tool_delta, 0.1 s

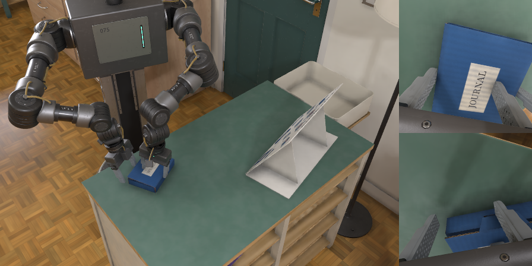R -289 1165 1048, 24 97 -10, 39 0 92, 80. L -184 1148 1040, -11 99 5, -91 -12 40, 80. Base. Camera 1972, -1 68 74, 100 1 0

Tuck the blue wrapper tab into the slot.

R497500500500499500499 L500501501500500500499 B500500500
